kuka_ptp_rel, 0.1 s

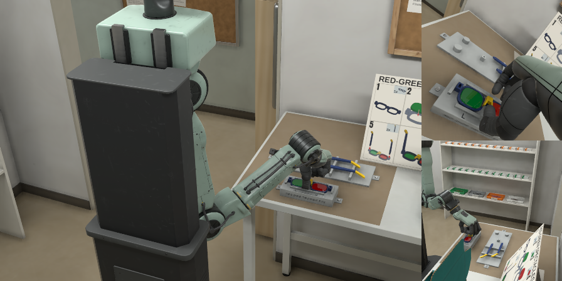R joints 42 1 119 23 -84 -31, 490 -237 49, 9 -1 -100, 99 -11 9, 14, tips 23 33 129, 23 80 130, 8 52 90, -13 48 80. Torso joints 676. Base. Camera -936 -525 1078, 78 35 -52, 38 -92 -4

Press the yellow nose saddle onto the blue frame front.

PTP_REL {A1 0.41, A2 -0.43, A3 0.39, A4 0.24, A5 -0.11, A6 -0.35}
GRIP(14.0)
